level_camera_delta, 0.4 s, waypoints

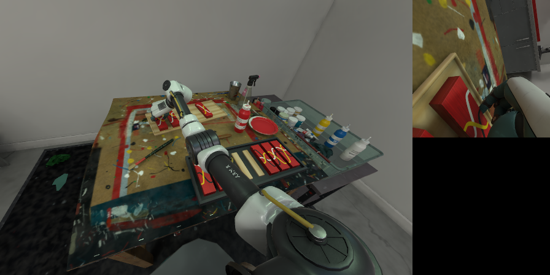R -215 481 622, -27 85 46, -86 0 -50, 25, tips 15 19 124, 15 73 125, 6 44 68, -10 40 61, -21 40 55. Base. Head -39 37. Camera 510, 7 69 72, 100 -10 0

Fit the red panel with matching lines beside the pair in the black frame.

R500470500500502500486t501518496i502482496m500500496r500501497l500501498 B500500500 E503502
